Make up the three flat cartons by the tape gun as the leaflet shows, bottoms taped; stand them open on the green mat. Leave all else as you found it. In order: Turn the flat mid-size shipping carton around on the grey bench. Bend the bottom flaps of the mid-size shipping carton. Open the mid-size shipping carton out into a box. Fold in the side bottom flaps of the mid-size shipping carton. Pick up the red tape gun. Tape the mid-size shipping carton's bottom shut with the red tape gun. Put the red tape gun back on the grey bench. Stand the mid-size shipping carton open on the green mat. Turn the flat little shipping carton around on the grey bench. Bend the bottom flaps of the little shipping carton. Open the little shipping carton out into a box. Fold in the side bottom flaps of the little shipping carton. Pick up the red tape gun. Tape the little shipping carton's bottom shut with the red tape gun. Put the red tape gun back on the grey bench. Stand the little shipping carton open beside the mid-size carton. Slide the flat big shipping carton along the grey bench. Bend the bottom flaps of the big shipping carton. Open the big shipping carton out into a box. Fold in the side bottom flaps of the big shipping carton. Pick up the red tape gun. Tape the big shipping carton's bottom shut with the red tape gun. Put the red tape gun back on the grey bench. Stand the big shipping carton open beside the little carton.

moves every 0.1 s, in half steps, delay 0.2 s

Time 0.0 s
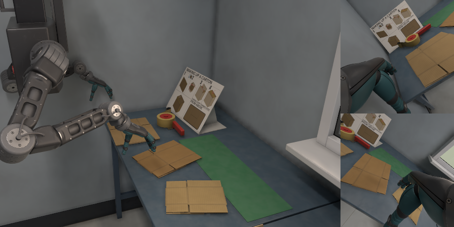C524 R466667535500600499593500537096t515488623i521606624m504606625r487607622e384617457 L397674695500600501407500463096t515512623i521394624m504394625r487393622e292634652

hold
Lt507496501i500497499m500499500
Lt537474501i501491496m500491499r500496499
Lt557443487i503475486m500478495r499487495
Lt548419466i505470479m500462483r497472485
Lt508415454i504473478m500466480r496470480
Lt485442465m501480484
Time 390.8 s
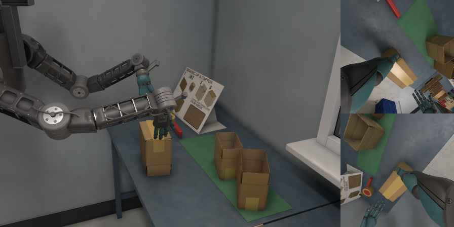C524 R488634548478511597508599491028t556604574i526641600m504653602r483645597e408610481 L477637599522511403497401488028t556396574i527356597m505349605r482355597e382641649

R500574522492500501500 L508564478505500505500
R500554533488502502500 L511548470507498507500
R498536535488502502500 L513530469509498506500
R495518531 L511516468e516486497
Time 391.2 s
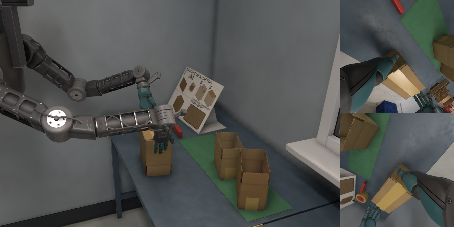C524 R488651551478514597507599488028t556604574i526641600m504653602r483645597e408615486 L478652596521513403500401486028t556396574i527356597m505349605r482355597e379644648

R495506527496500501500 L510504474e511486506
R495502519i500502497 L505502485m499500500e507492505
Ri500502497 L500500490500500500500m500498497
hold
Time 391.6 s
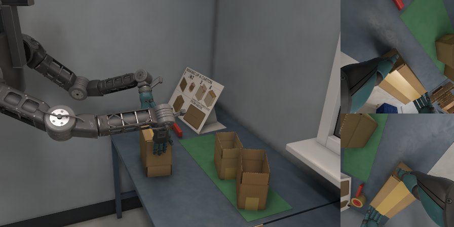C524 R487655557478519596506598482029t556604574i526642598m504654601r483645597e408615490 L480656590522518404502402482029t556396574i527356597m504347603r482355597e381641647

Rm500499502
R497500507i501502497 Lm500500498
R495496505506500499500m500498502 L497496494497500496500m500500498
R489488504507498493500 L491486494499500492500m500504502
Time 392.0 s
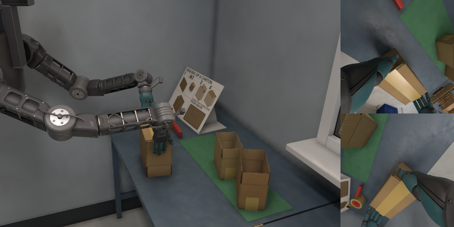C524 R487655558478520596506598481030t555604574i526643598m504655601r483645597e408615490 L480656590522519404502402481030t556396574i527356597m504347602r482355597e382641647

R480482503507498484500i501501497m500497503 L485480495499500484500m500504502
R476480502510500476500i500501497 L481480497499502474500m500502500
R472484501515502471500i500501496m500497504 L477484498500504465500m501500498
R469488499516502467500i500502495 L474486501499506462500i500503503m501501501
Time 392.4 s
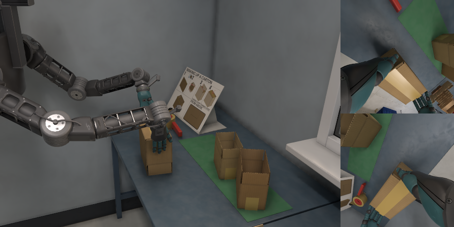C524 R485652558480520596515597483030t555604574i527644597m505655600r483645597e406618485 L478653590523518404495402480030t556396574i527356597m504346600r482355597e380642648

R467494500516502465500i500503494m500496505 L474492503499506462500i500503503
R470500501516500465500i500499501 L476500502501506461500i500502501m501503504
R470508501514500465500i499496506e450534458 L476508500501506459500i500499498r500502502
R470516501514500463500m500495506e449532462 L476514500499506460500i500500499m500503504
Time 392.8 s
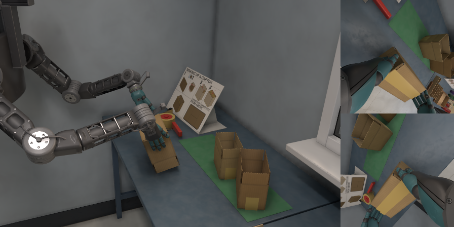C524 R479650557486515598539592491032t555604574i527647591m504656599r483645597e396627472 L473651590524515404468408478030t556396574i527357597m504345598r482354596e371648652

R470522501514500463500i500499502m500494507 L476518500499506460500i500501501m500503505
R470526503514498465500i500500501 L476522502499506462500i500500501
R472530505514498465500i500499502m500494507 L478528502499508462500i500499500m501504506r501503503
R474538504512498463500 L480536501499508460500i500500501m501505506
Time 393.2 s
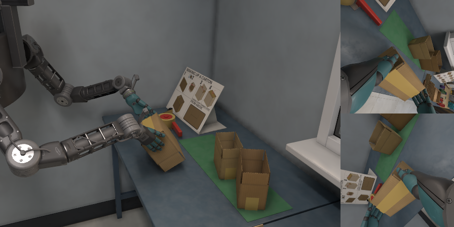C524 R474653556490511599562578497031t555604574i527644595m504656599r483645597e385634464 L468654591523511403443421477031t556396574i527357596m504344598r482354596e359654655

R475542506512498463500m500493507 L480542501499508460500i500501501m502504505
R477546508512498463500m500493508 L480544501499508462500m502505506r501503504
R479550510512496463500m500492508 L484546501499508460500m502505506
R481556509512494463500m501492509 L486552502499508460500m501506507r500503503
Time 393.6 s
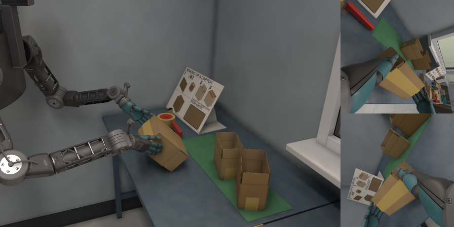C524 R469661556493508599581559501031t555604574i527644596m504655600r483645597e375641462 L464662593521507403423440479031t556396574i527357597m504344598r483355597e347658656

R483560509512494463500m501491510 L488558500499508462500i500499498m501506507
R486564511510492464500 L488562500499508462500m501507508r500502502
R490564512510490464500m500490510 L490562500499508462500i500498497r500502503
R490560512509490468500m500490510 L491560497500508465500m501507508
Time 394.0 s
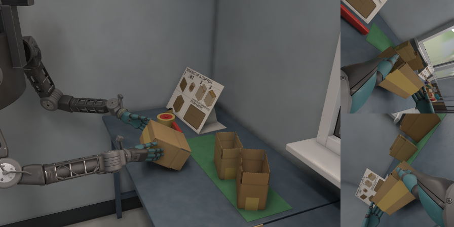C524 R466673556494504600594534504031t555604574i527644596m504655600r483645597e365652469 L461674594519504402409465480029t556396574i527358599m504345600r483356598e340660654

R490552512508492476500i499499501m500490510 L493550495499508474500i500498496r500501501e511508459
R492540510506494487500 L494538491i500498496m501508509e516500489
R495530509m500490510 L499528494i500498495e517498505
R499520506500492502500 L499520496498506500500i500497494r500501501e516496507
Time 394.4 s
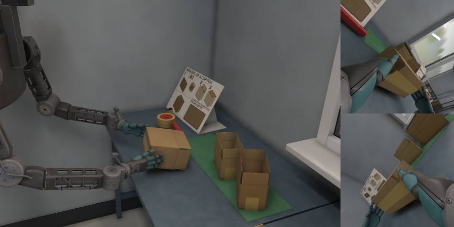C524 R465685555493502600599514506030t555604574i526643597m504654601r483645597e360659484 L459686596518502402403485482029t556396574i527358599m504345600r483356598e339663644

R500510500499492508500m500490510 L500508502497506505500i500498496m501508509
R503496493500494512500i501500499m500490510 L501492508498506511500i500500501r500499500
R506484491499496518500m500491509 L504482511497504519500i500502504r500499499
R510472490497500527500 L507472515497500527500i500501502m500506506r500499499
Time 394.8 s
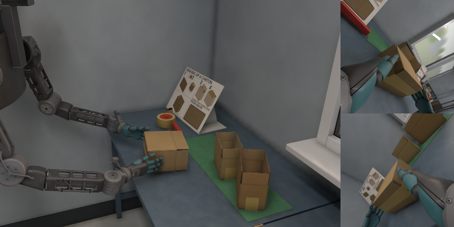C524 R465688555493502600598517507028t555604574i526643598m504651605r483645597e361659486 L459689597518501402403482482030t556396574i527355594m505347603r483357599e340663645

R512466488494504534500i500501500m500495505 L513464514497496531500m500503503r500498497
R514462485492506536500 L519458513498494535500m500502501r500497497
R511460484494506534500m500507493e528456428 L535452512503492528500m499496495
R507464481495506531500m500508492e525456437 L557446512510488510500m499494494r500498498
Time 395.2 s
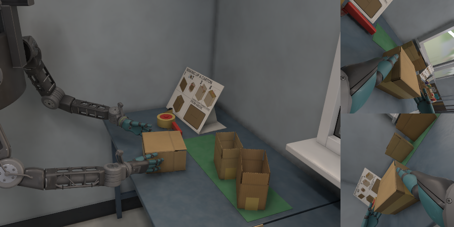C524 R467682552494504600593537504024t555604574i527644596m504643613r483645597e363656477 L461683600520503402409463480026t556396574i527356596m505353609r483356599e341659657

R501466473495504531500m500509491 L574442503516484499500m499495494
R497464470497502531500 L580436494520482499500m500498497r500499499e559486488
R494462467498504535500 L576430485519484507500m500499499e561496465
R492462465497504539500 L560426471518486523500
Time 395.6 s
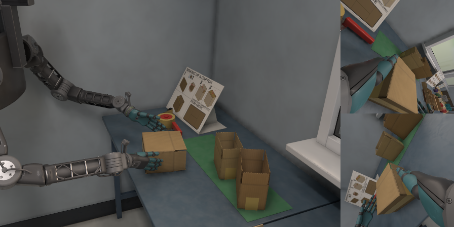C524 R468674548497506600582557499029t555604574i527644597m504652604r483645597e368647463 L474672601528513405414459469029t556396574i527356596m504348603r483355597e351651667

R493458463497504539500 L536428461515488538500
R494462468496504537500 L510434456508492547500
R495466472498502533500 L488446453501496553500
R495468472497502529500 L470456455497498553500
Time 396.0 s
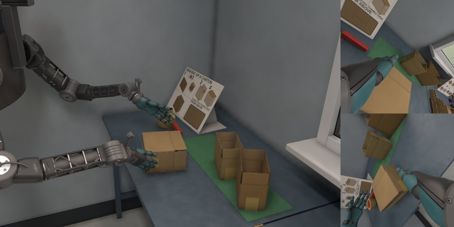C524 R467666540498507600563577495029t555604574i527644597m504653602r483645597e370638454 L485657595533530410427448456030t556396574i527356596m504346602r483353596e365649659

R495468472499502527500 L459464454491502554500
R496468474499502529500 L454470457487504553500
R496468474497502529500 L451474464482506550500
R495464470497502531500 L448480473476506547500e514492487
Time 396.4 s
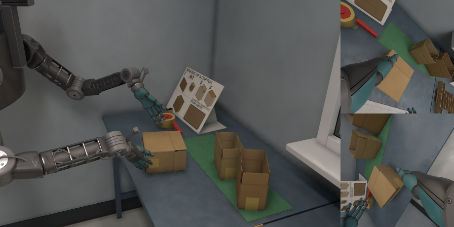C524 R466659535498508600545589493029t555604574i527644597m504653602r483645597e373631449 L478648585521536409454422458030t556396574i527356596m504347602r483353596e376644653

R492464469498504535500 L448484479467508544500e500498500
R494462467496504537500 L447488487460510539500
R495468472497502531500 L457492495464508529500
R498482486 L475496498
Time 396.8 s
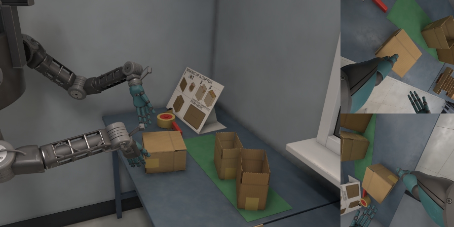C524 R464652529499510600521597491029t555604574i527644597m504653602r483645597e375626447 L467643580507523403482405476030t556396574i527356596m504347602r483353596e380642650

L492498499494502503500
L500500502
R500500500500500500500
hold
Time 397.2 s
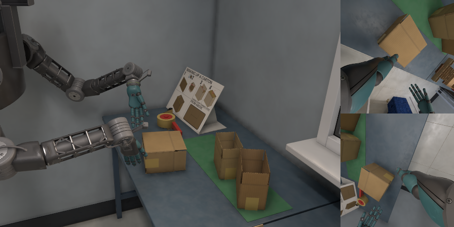C524 R464649526498511599511599490029t555604574i527644597m504653602r483645597e377623446 L462642579503511401490401489030t556396574i527356596m504347602r483353596e377644650

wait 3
R502500500
R502500502
hold
hold
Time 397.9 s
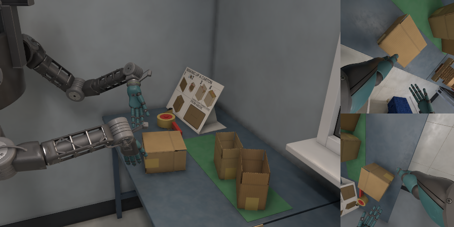C524 R464649526499511599511599490029t555604574i527644597m504653602r483645597e377623446 L462642579503511401490401489030t556396574i527356596m504347602r483353596e377644650

hold
B503501501
B514504506
L504500501 B529509512
B542514518
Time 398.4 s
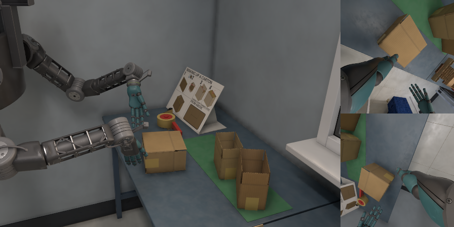C524 R464649526498511599511599489029t555604574i527644597m504653602r483645597e378623446 L463642579503511401490401489030t556396574i527356596m504347602r483353596e377644650

B551516521
B554515522
B551514520
B541511517
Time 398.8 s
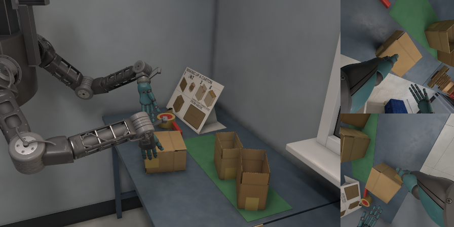C524 R482649539494511599512599490029t555604574i527644597m504653602r483645597e399623455 L478642592508511401490401488030t556396574i527356596m504347602r483353596e389644658

B528506512
hold
hold
hold
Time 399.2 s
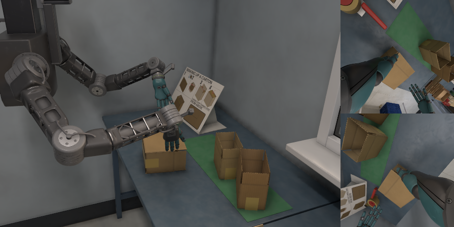C524 R501648554489510599512599491029t555604574i527644597m504653602r483645597e422623465 L495642607513511401491401488030t556396574i527356596m504347602r483353596e402644668

R498502500
hold
hold
L498500500
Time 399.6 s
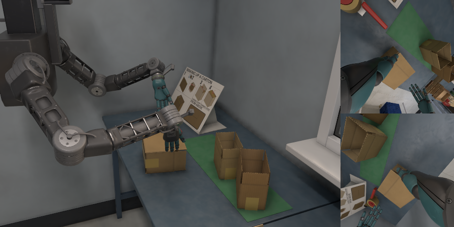C524 R500649553489511599512599491029t555604574i527644597m504653602r483645597e422623465 L494642606513511401491401488030t556396574i527356596m504347602r483353596e402644668

hold
hold
hold
hold
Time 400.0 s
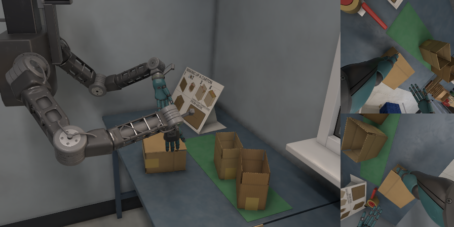C524 R501649553489511599512599491029t555604574i527644597m504653602r483645597e422623465 L494642606513511401491401488030t556396574i527356596m504347602r483353596e402644668

R498522502500498500500 L496532498500498500500
R496544504 L490566499
R492558507500498500500 L486582499500496500500
R492554507500496500500 L488578499500496500500
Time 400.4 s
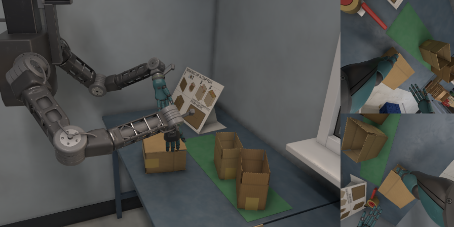C524 R501650553488511599512599491029t555604574i527644597m504653602r483645597e422623466 L494644606514511402491401488030t556396574i527356596m504347602r483353596e401645668

R495552508 L491574493
R495548516498498500500 L493568486502498500500
R494544525492500499500 L496556476508496501500
R494536531488500497500 L502542470512496503500
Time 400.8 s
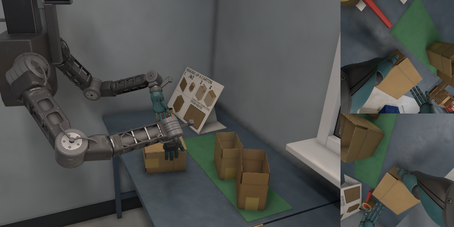C524 R499662555486511598512599491029t555604574i527644597m504653602r483645597e421627468 L491661606515511402491401488030t556396574i527356596m504347602r483353596e394650666

R496524530490502499500 L506524469510498501500
R496514526 L506514473
R496506522498500500500 L502506478
R495502518 L503502482
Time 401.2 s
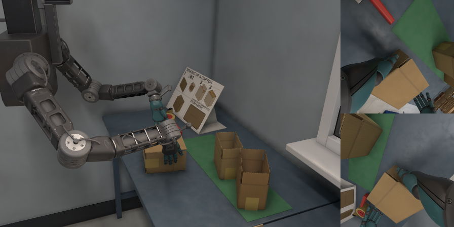C524 R498670561486517598513598485029t555604574i527644597m504653602r483645597e422630472 L491671600517517403492402482030t556396574i527356596m504347602r483353596e393652663

R499500510
Ri500499501 L502500494
Ri500499501
Ri500499500
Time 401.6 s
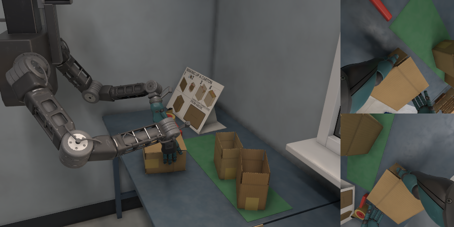C524 R498671564486518597513598483030t555604574i527644596m504655600r483645597e423630473 L492672597517518403493402480031t556396574i527356596m504344599r483353596e394652661

R498496502504500498500m500497503 L498496496498502498500m501503503
R486482501509500485500 L486482499495502484500
R474466498516498473500i500499501m501497504 L474466500492504471500m501504505
R466460497520498466500i500501500m501496504r500499501 L466460503491504463500i500501501m501504505
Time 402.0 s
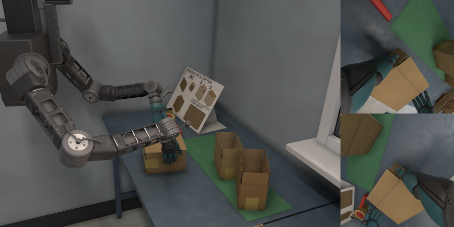C524 R498670564486519597514598483030t555604574i527644596m504655600r483645597e423630473 L492671597517519403493402480031t556396574i527356596m504344599r483353596e395652661

R468462496520498466500m500495505r500499502 L470460502491506461500m501505506
R472466498520496466500i500499502m500495506 L474464506491506461500m501507507
R472470500520494466500i500498502m500496505 L475470508491506461500m500507508
R474478504519494464500 L475478508493508460500
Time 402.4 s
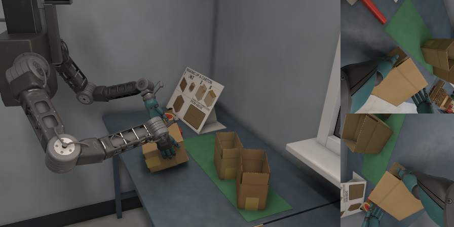C524 R492663563489512599535593493031t555604574i527645595m505655599r482645596e414630464 L486664598518512402469406483031t556396574i527356596m505343598r483353596e384656666

R476484506519494464500i500498502m500494507r500499501e463506483 L477482510493508460500i500501501m500508510
R480488507517492465500i500499501e467514492 L479486512493508460500m500507508
R483492509517492465500m500493508 L481490511493508460500i501501502m500509510
R485498515517490465500i500499501m500493508 L485498513493508460500m500510511
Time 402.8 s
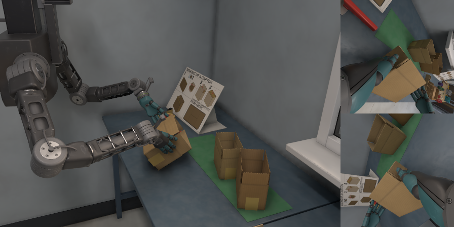C524 R487658562488505599558581503031t555604574i527644596m505656599r482645597e406629459 L481659601516505401444419486031t556396574i526356596m505343597r483353596e374658669

R489502517515490465500m499492509r500499501 L487502515495508460500m500509510
R494508521515490463500m499491510 L491506515495506462500m500510511
R496512522515488463500 L493510513497506462500i500500499m500510511
R498518526513486465500m500491510 L495518514499506460500m500511512
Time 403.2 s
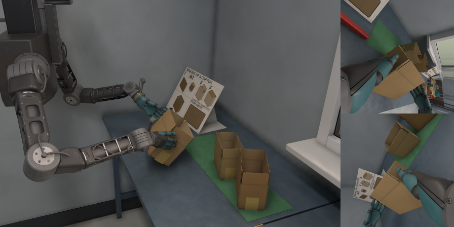C524 R485657563484501599577562512031t555604574i527644597m505656599r482645597e400635460 L478658605513501401423437489031t556396574i527357598m504344598r483353596e365659670

R502522530513486465500m500490511 L499522514499504460500
R508526531513486463500 L503526514499504462500m501512513
R510530533511486463500m500489512 L505530514501504462500
R515534535511486463500 L509534515503502462500m501513514
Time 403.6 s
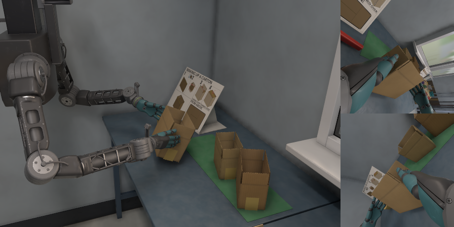C524 R486661566479500598590539519030t555604574i527643597m504656599r482645598e395646470 L478662610513500401409461488031t556396574i527357597m503344598r483353596e359661668

R523536538511486465500 L515536513503500464500m501514514
R535530540510488471500r500500499 L529530508504498472500m502514514
R547520541507490481500m501489511 L544520503503496480500e543500479
R559510542503494490500m501489512 L560510498499494488500e554492504
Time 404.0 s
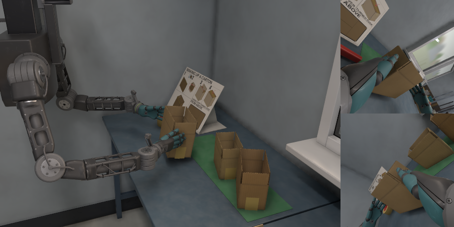C524 R490669571475501597596512525030t555604574i527643597m504655600r482644598e396656486 L480670616517501401402487483030t556396574i527357597m504346601r483353596e358663660

R567504543502496496500m501488512 L570506497500492496500e561488514
R571504543m501487513r500500501 L574504497500492500500m501513513e565488507
R573504541500496500500 L574502495500492500500e566486501
R573502541500496500500m500487513 L576502492498490498500e567484489
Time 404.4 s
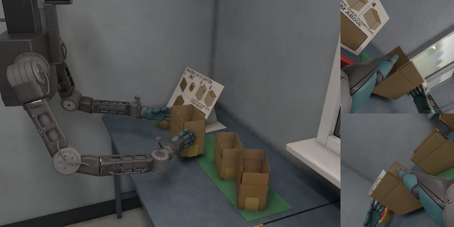C524 R503672577476501597597503524030t555604574i527643597m504655600r482645597e407656499 L492673618527501404404496473030t556396574i527357597m504346601r483353596e366663659

R567502541500496500500 L570502493500492498500m501513513e562486477
R540500531 L543500491500498500500e545490481
Rm500487513 L517498487e524494494
Lm501513513
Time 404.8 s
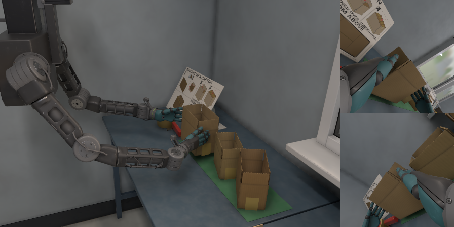C524 R519673583479501598598503521030t555604574i527643597m505654601r482645598e423649512 L507674620539501408408496461029t556396574i527357597m504346602r483353596e378660657

Rm500486513 Lm501513512
hold
R495498514
R495510518502494500500 L505508488498508498500m501513513
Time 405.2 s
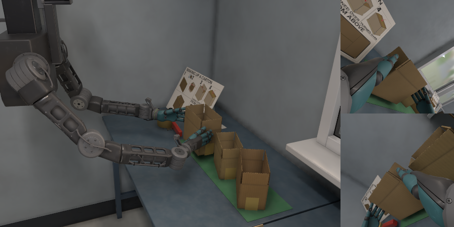C524 R521674584479501598598503521029t555604574i527643597m505654601r482645598e425647513 L509675620541502409409496459030t556396574i527357597m504346602r483353596e379660656

R498520524502498500500 L509518489498506498500
R500524524500498500500 L511522489500504498500m501514513
R497520520 L509520489
R495516514502494500500 L505514490
